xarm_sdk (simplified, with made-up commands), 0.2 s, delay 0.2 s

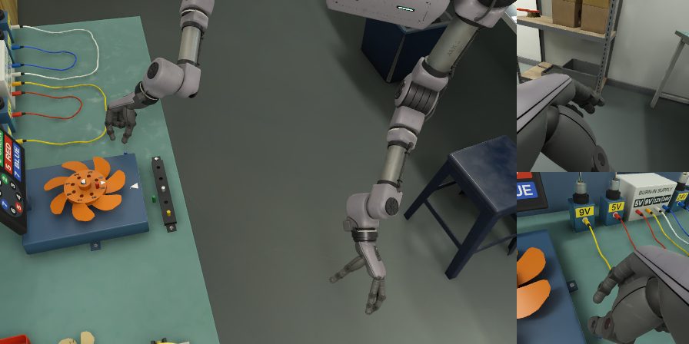R 318 -572 891, 48 1 -88, -22 -97 -13, 7, tips 15 31 125, 22 62 126, 5 44 74, -11 40 66, -27 37 59. L 512 122 751, 63 -32 -71, -49 -87 -4, 96, tips 15 12 123, 26 -105 124, 5 -106 125, -16 -106 122, -40 -102 103. Base. Camera 1168 -57 1978, -61 -9 -78, -25 96 8
right.set_servo_cartesian([318.4, -571.9, 891.3, -171.9, -27.7, -16.5])
right.set_gripper_position(62)
right.move_thumb(14.9, 31.1, 124.6)
right.move_index(21.8, 62.4, 125.6)
right.move_middle(5.0, 43.7, 74.1)
right.move_ring(-11.3, 39.9, 65.7)
right.move_little(-27.0, 37.3, 59.3)
left.set_servo_cartesian([511.6, 122.0, 751.0, -176.7, -44.9, -31.5])
left.set_gripper_position(850)
left.move_thumb(15.0, 12.0, 123.1)
left.move_index(25.9, -105.4, 124.4)
left.move_middle(5.0, -106.2, 125.3)
left.move_ring(-16.1, -106.4, 121.7)
left.move_little(-39.7, -102.0, 103.2)
base.move(0.0, 0.0, 0.0)

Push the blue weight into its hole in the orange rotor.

right.set_servo_cartesian([274.9, -575.7, 866.1, -171.9, -26.3, -3.3])
right.set_gripper_position(65)
right.move_thumb(15.0, 31.0, 124.7)
right.move_index(21.9, 62.7, 125.7)
right.move_middle(5.0, 43.8, 73.9)
right.move_ring(-11.5, 40.0, 65.5)
right.move_little(-27.3, 37.6, 58.6)
left.set_servo_cartesian([511.3, 121.6, 750.9, -176.7, -44.9, -31.5])
base.move(0.2, 0.1, 0.0)
